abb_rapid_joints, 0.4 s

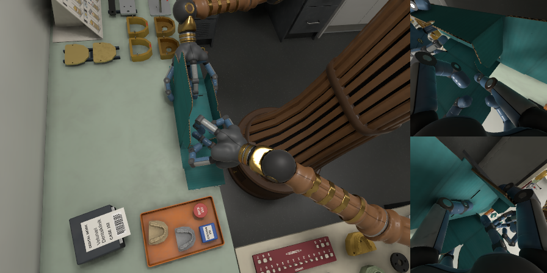R joints 68 30 -86 97 80 -78 -72, 595 -77 882, -1 80 -59, -1 59 80, 32, tips 0 -31 179, 76 -6 184, 0 20 179, -82 -1 179. L joints 89 43 -116 119 49 -38 -13, 625 110 932, 57 -63 -53, -36 38 -85, 14, tips 0 -1 178, 35 0 132, 0 -34 132, -35 0 132. Torso joints 439. Base. Camera 744 397 1624, -19 -37 -91, -97 20 12
T_ROB_R: MoveAbsJ [68.4,29.9,-85.8,96.6,80.3,-78.3,-71.7], vmax, fine, tool0;
T_ROB_R: g_MoveTo 31.9;
T_ROB_R: Set_thumb [0.0,-31.4,179.0];
T_ROB_R: Set_index [75.8,-6.5,183.7];
T_ROB_R: Set_middle [-0.4,20.2,179.5];
T_ROB_R: Set_ring [-82.2,-1.3,179.3];
T_ROB_L: MoveAbsJ [88.5,42.6,-116.1,119.2,48.6,-38.2,-12.6], vmax, fine, tool0;
T_ROB_L: g_MoveTo 13.5;
T_ROB_L: Set_thumb [0.0,-1.1,178.3];
T_ROB_L: Set_index [34.5,-0.4,131.7];
T_ROB_L: Set_middle [-0.4,-34.2,131.6];
T_ROB_L: Set_ring [-34.6,-0.1,132.2];
Set_torso [438.9];
Set_base [0.0,0.0,0.0];

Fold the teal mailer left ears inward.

T_ROB_R: MoveAbsJ [68.3,29.4,-85.4,95.0,81.8,-78.3,-73.4], vmax, fine, tool0;
T_ROB_R: g_MoveTo 36.2;
T_ROB_R: Set_thumb [0.0,-36.1,178.5];
T_ROB_R: Set_index [72.5,-5.9,183.8];
T_ROB_R: Set_middle [-0.4,19.9,179.8];
T_ROB_R: Set_ring [-90.0,3.1,178.1];
T_ROB_L: MoveAbsJ [98.4,48.0,-122.9,130.7,33.0,-49.1,10.8], vmax, fine, tool0;
T_ROB_L: g_MoveTo 14.3;
T_ROB_L: Set_thumb [0.0,-0.6,178.5];
T_ROB_L: Set_index [34.6,-0.4,131.8];
T_ROB_L: Set_middle [0.1,-34.4,131.8];
T_ROB_L: Set_ring [-33.9,-0.1,132.1];
Set_base [0.0,-0.1,0.0];
